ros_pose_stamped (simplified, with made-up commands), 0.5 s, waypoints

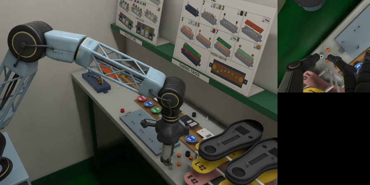R 605 -442 56, 5 4 -100, 79 61 6, 23, tips 0 -24 176, 30 125 157, 0 22 178, -30 125 157. Base. Camera 68 -1015 783, 50 70 -51, 81 -58 -1
pose: {position: {x: 0.6052, y: -0.4419, z: 0.0556}, orientation: {x: 0.443, y: 0.896, z: 0.028, w: 0.013}}
gripper: {position: 0.0226}
thumb: {thumb_x: 0.0000, thumb_y: -0.0241, thumb_z: 0.1756}
index: {index_x: 0.0303, index_y: 0.1252, index_z: 0.1566}
middle: {middle_x: 0.0000, middle_y: 0.0218, middle_z: 0.1782}
ring: {ring_x: -0.0303, ring_y: 0.1246, ring_z: 0.1571}
base: {forward: 0.0000, left: 0.0000, turn_left: 0.000}

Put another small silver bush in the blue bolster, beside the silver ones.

pose: {position: {x: 0.6051, y: -0.4550, z: 0.0495}, orientation: {x: 0.446, y: 0.894, z: 0.029, w: 0.016}}
gripper: {position: 0.0237}
thumb: {thumb_x: 0.0000, thumb_y: -0.0237, thumb_z: 0.1759}
index: {index_x: 0.0303, index_y: 0.1243, index_z: 0.1571}
middle: {middle_x: 0.0000, middle_y: 0.0229, middle_z: 0.1776}
ring: {ring_x: -0.0303, ring_y: 0.1245, ring_z: 0.1573}
